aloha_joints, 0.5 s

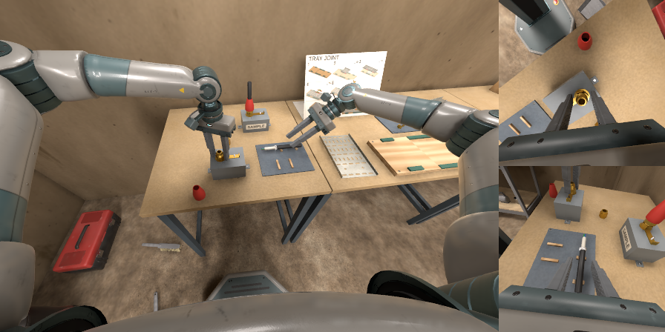R joints 84 52 -94 81 -48 64 -78, 658 -241 58, -3 71 -71, 100 4 0, 46. L joints 102 23 -105 105 -82 78 -125, 569 62 89, 0 0 -100, 40 92 0, 44. Torso joints 684. Camera 133 -9 544, 63 -6 -77, -9 -100 0
[1.782, 0.408, -1.826, 1.826, -1.426, 1.360, -2.178, 0.35, 1.459, 0.909, -1.648, 1.419, -0.841, 1.113, -1.354, 0.36, 0.684]

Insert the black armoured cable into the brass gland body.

[1.832, 0.391, -1.894, 1.823, -1.388, 1.303, -0.900, 0.35, 1.459, 0.909, -1.648, 1.419, -0.842, 1.112, -1.354, 0.36, 0.684]
